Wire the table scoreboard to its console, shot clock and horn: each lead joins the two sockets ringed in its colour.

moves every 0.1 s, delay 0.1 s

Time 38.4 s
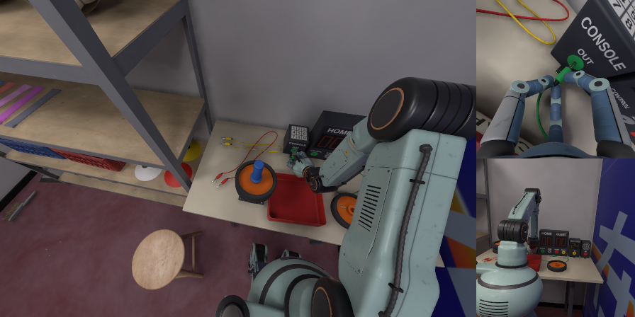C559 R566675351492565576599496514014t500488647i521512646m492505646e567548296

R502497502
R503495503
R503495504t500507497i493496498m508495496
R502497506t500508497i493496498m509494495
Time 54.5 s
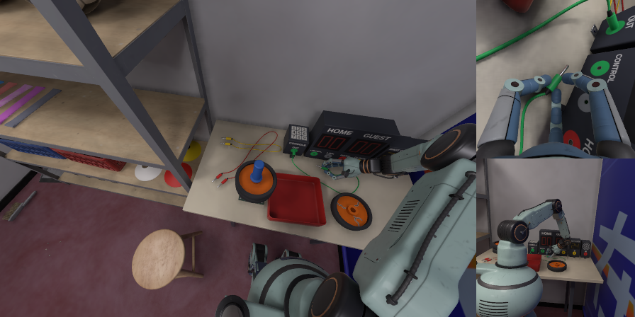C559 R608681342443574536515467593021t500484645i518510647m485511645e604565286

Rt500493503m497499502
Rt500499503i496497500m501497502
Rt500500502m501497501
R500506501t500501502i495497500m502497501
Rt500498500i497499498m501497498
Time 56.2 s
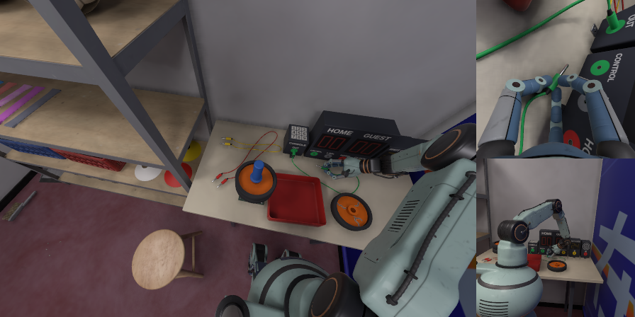C559 R607681342443574536515467593012t500485645i511506645m488509645e603565286

R499493501500503501500i499500499m502495498
R498493501500504501500t500503500i501501501m500497500
R497493501500506502500t500503499
R496493501500507502500
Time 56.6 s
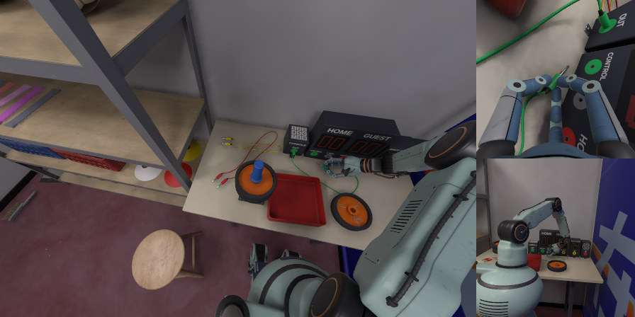C559 R606678343444573539520467592012t500484646i510506644m488509646e602562285

R496493501500509503500i501500500
R495494502500510503500
R495494502499512503500
R495494501499512504500
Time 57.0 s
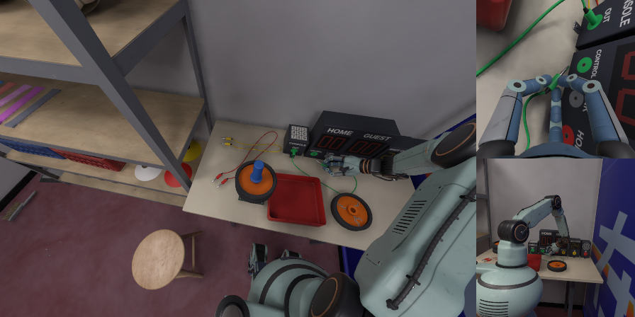C559 R605675344447571546534468588013t500485646i511506645m487509646e601559284

R495495500499512504500
R495495500499513504500
R495495500499513503500
R495495500499512503500
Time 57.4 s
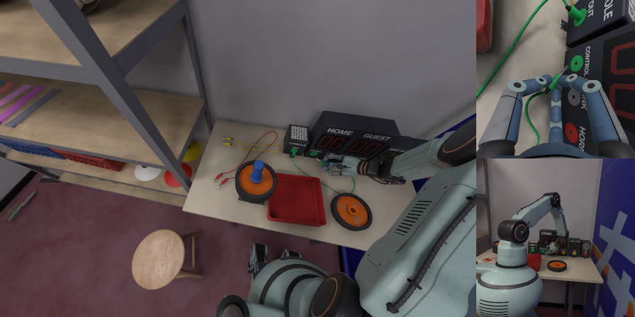C559 R603673344453569555552472580013t500485646i511506645m487509646e599554283

R495495500499512503500
R495495499499511503500
R494495500499511503500
R494496500499510503500
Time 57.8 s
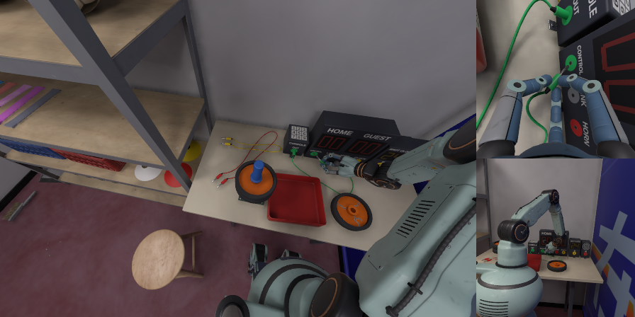C559 R601670344460568561567476570013t500485646i511506645m487509646e597550282

R494496499499510503500
R494496499499509503500
R494498499499509503500
R494498499499510503500
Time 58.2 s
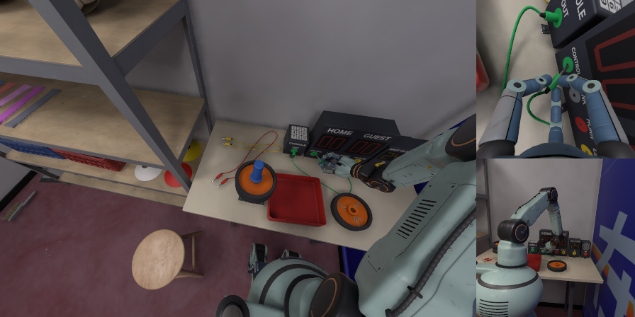C559 R598669344466567566577480560013t500485646i511506645m487509646e594547281

R494499498498510503500
R494500497498509503500
R494501498499509503500
R494501498499510503500
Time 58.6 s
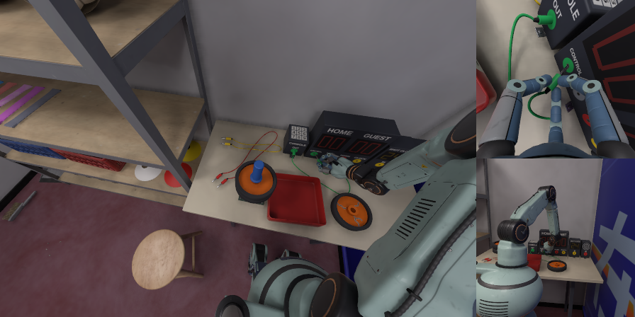C559 R596668343473567569586485548013t500485646i511506645m487509646e591545282

R494502498499511503500
R493502498499511503500
R493503498499511504500
R494503498499511504500
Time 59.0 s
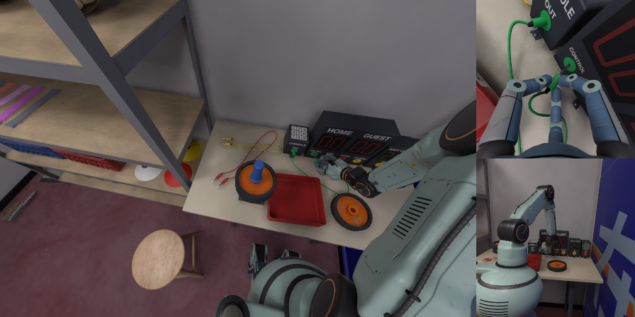C559 R594669343481567572594490534013t500485646i511506645m487509646e588544283

R494503498499511503500
R494503498499512502500
R495503499499511502500
R496503500499509502500
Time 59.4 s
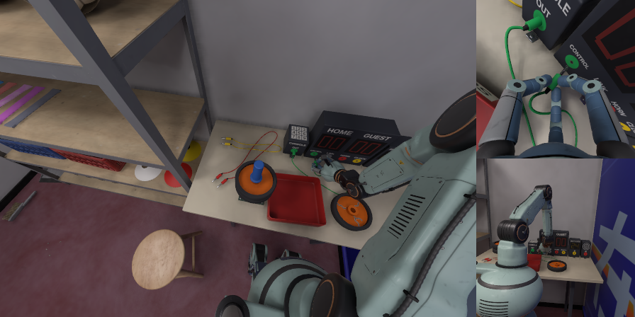C559 R591670342490567573598495518013t500485646i511506645m487509646e585543284

R497503502499507502500
R499503503499505501500
R500503504499503500500
R500502503
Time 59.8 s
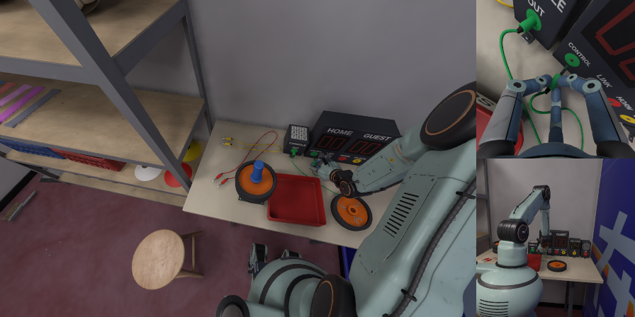C559 R591672343496568573600498508013t500485646i511506645m487509646e582544286

hold
hold
hold
R501499503499499500500
R503499506499498501500
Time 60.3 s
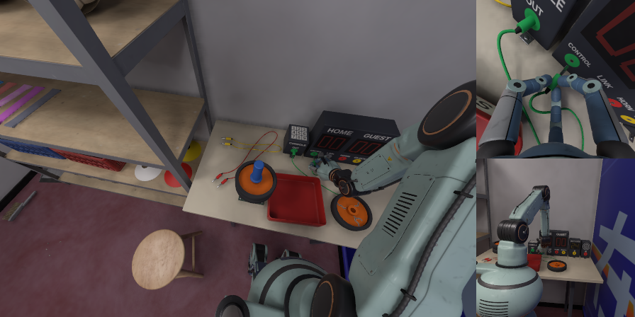C559 R591672344496569573600497508013t500485646i511506645m487509646e582544287

R503499507499498501500
R503500506499498500500
R501500506m502498499
R501500505
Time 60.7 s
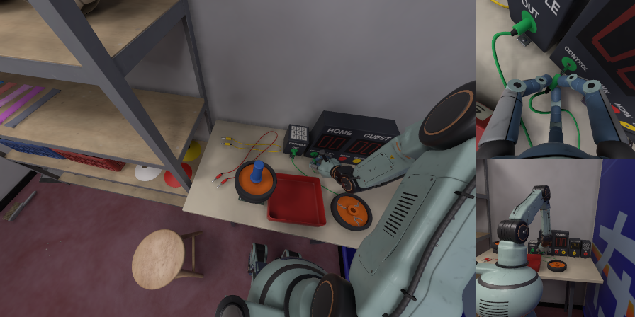C559 R592672346493570572599498511013t500485646i511506645m487509646e582544287

R501500505
R501500505
R501500505
R501500505
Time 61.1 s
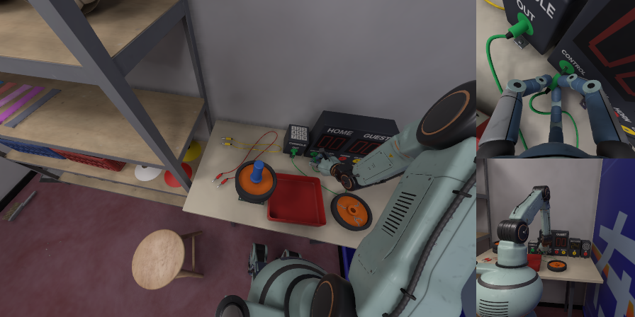C559 R592672349493570571599498511013t500485646i511506645m487509646e582544287

R501500504
R501500503
hold
R500500501
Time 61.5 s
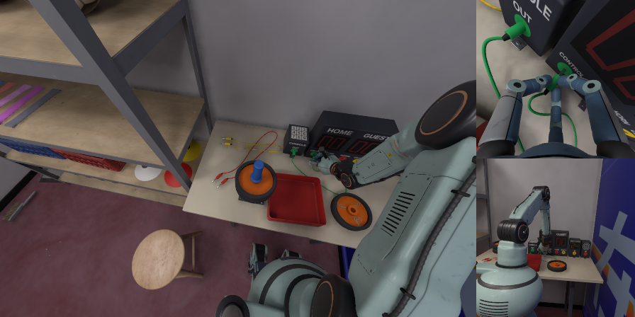C559 R593672350493570571599498511013t500485646i511506645m487509646e582545288

Rt500504498i498499499m504497498
hold
Rm504497499
R499504501t500501500i501500500m501499500
R498507501t500498501i502501501m499500500
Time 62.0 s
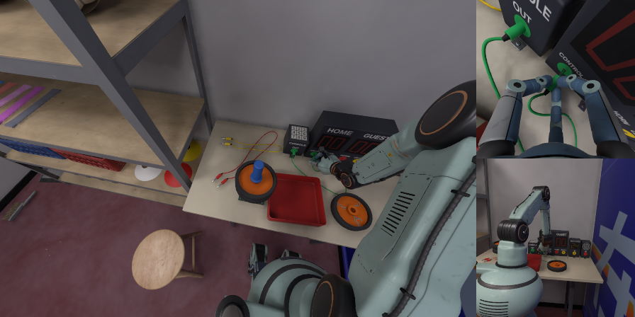C559 R592672350493570571599498511011t500486645i509505644m487509647e582545288

R497507500t500496501i504503501m497501500
R497507498t500494500i505504501m495502500
R496508496501499500500t500494500i506504501m494502500
R496508494502498499500i505504501
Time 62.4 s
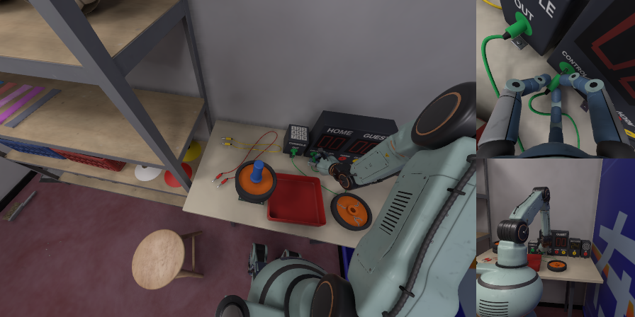C559 R592674350494569572599498511020t500482646i515508645m484510647e582546289

R498505492503498499500i504503501
R499504492503498499500i501501501m499500500
R499502493502499500500
R500500495501499500500i495498499
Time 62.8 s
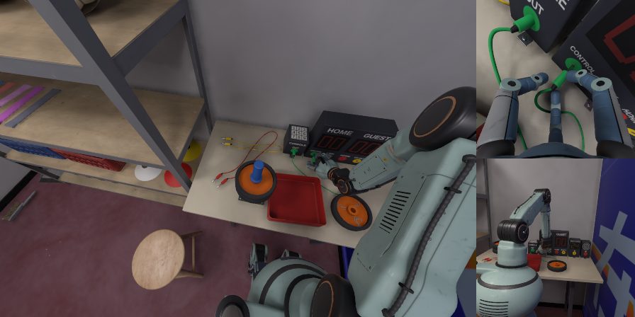C559 R591676347493566575599496513033t500478646i525514648m480512647e584549289

R500500497i492496498
Ri493496498
Ri493496498
Ri493496498
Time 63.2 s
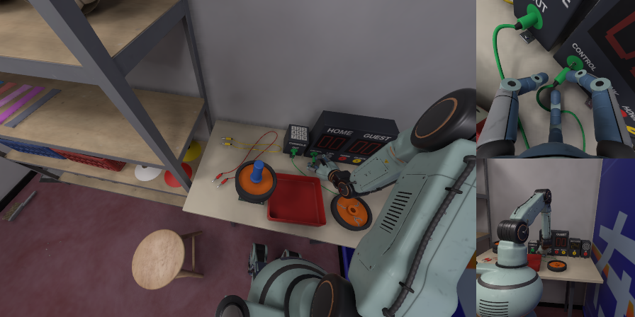C559 R591676346492565575599496514032t500478646i524514648m480511647e585549289

Ri492496497
hold
Rt500503500i495498498m503498500
Rt500504500i498499499m504497500
R500502499t500504500i499500500m505497500
Rt500504500i499500500m505497500
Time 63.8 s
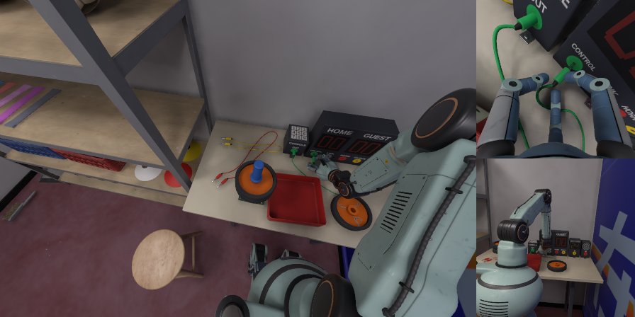C559 R591675346492565576599496514027t500480646i521512647m482510647e585549289

Rt500504500i499500500m505497500
Rt500505500m505497500
Rt500505500m505497500
Rt500505500m505497500
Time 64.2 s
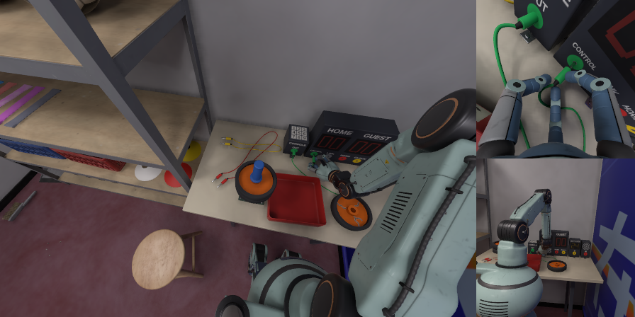C559 R591676345492565575599496514021t500484647i523513647m488507647e585549289

R501501501t500506500m505497500
Rt500506499m505497499
Rt500502499m502499499
Rt500507497i492496498m507496496
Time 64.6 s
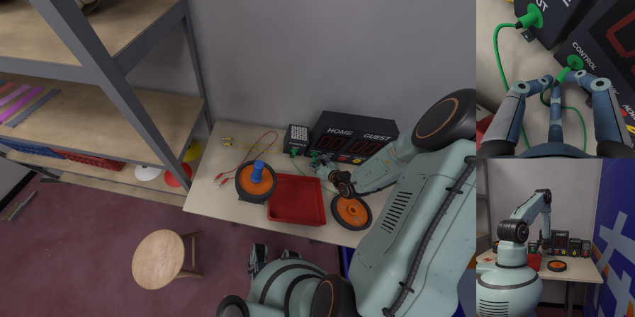C559 R591676345492565575599496514015t500488648i523513647m492504648e585549289

Rt500508496i490495497m509495495
hold
R501499501i490494496m509495495
R501497502t500508496i489494496m510494494
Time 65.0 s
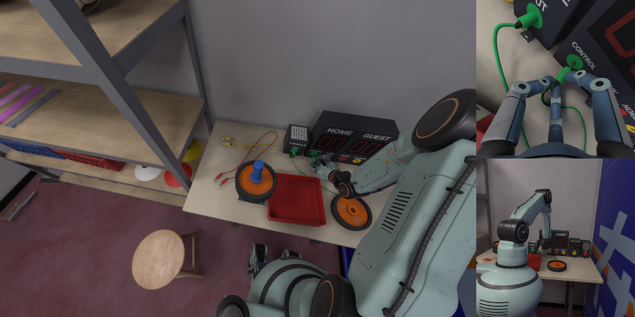C559 R591675345492565576599496514014t500489647i522513647m493504647e585549289

R501496503t500509496i489494495m511493493
R501495504i489494496m512493493
R501497506t500510495i489494495m513492492
R502499509500500500500t500510495i489493495m514491491
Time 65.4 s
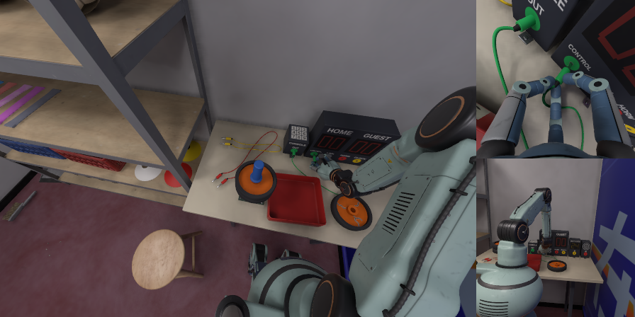C559 R592674346492565575599496514010t500490646i518511645m493505647e585547288

R502500511t500511494i489493495m515491490
R502500513
R503500514
R503500512
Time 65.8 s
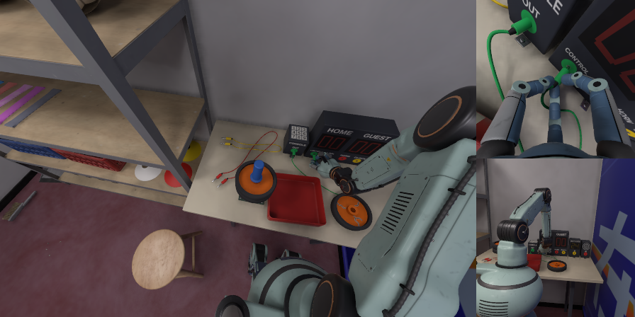C559 R592673348492565575599496514009t500489647i517509644m492502647e584548289

R503500514
R503500516
R504500518
R504500517
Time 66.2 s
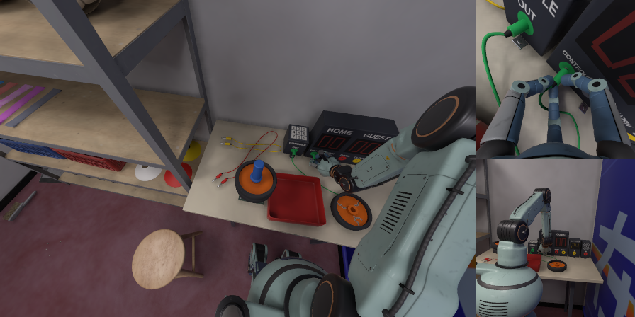C559 R593673351492565575599496514010t500488647i515509644m491501647e584548289

R503500513
hold
hold
R501500506t500513494i493496498m516495491
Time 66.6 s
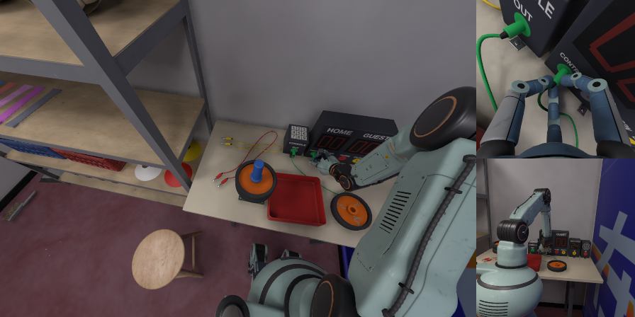C559 R593674352492566575599496514010t500488647i515509643m491500647e584548290

R500499500t500505496i497498500m507500495
R500499499t500495499i502501502m495507499
R500498498t500490500i504502503m490510500
R499498497t500490500i505502503m489510501
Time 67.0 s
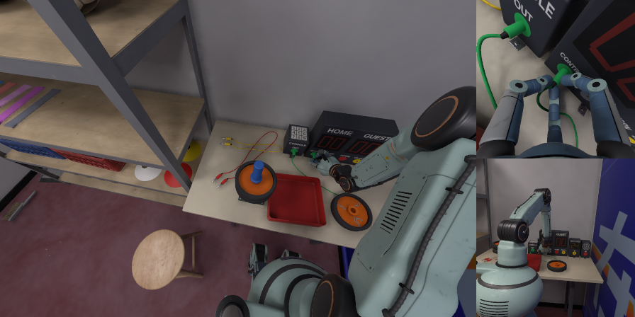C559 R593673351492565576599496514014t500485646i516509645m489504646e584548289

R499497496m492506501
R499494496t500498500m497503500
R497491495
R492489494499498502500t500501500
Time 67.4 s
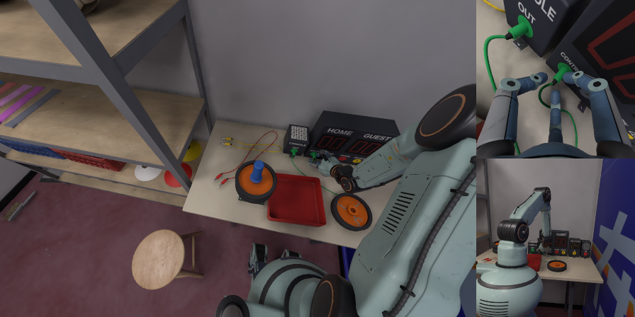C559 R592671349492565575599496514030t500477647i520511647m480511647e583546288

R486488494498496503500
R479490496496495505500
R472493499494493506500
R466497501492491506500m500499500
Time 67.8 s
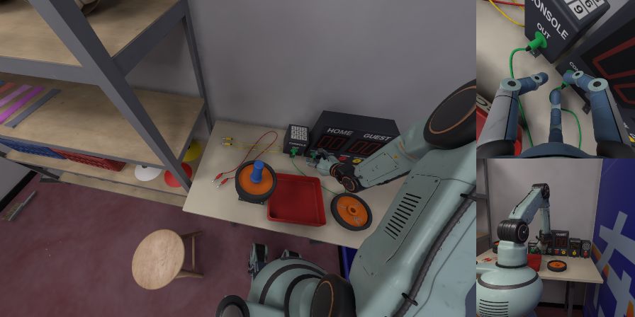C559 R584667347484568572598502520029t500478647i520511647m480512646e581541285

R463500503491489507500
R461503503490489506500
R462504503489489505500
R462504504489489504500
